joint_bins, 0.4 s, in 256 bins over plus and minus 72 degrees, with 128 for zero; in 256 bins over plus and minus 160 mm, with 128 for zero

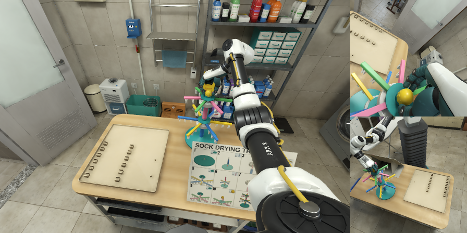R joints 58 43 57 57 -99 -52, 546 -517 365, 0 0 -100, 79 61 0, 33, tips 15 22 125, 24 70 125, 6 71 125, -10 40 64, -22 40 56. Torso joints 440. Base. Head -30 42. Camera 66 -48 790, 64 -37 -67, -50 -87 0

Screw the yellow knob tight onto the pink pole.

128 128 128 128 128 128 63 128 133 128 128 126 128 128 125 128 128 128 129 128 128 130 128 128 128 128 128 128
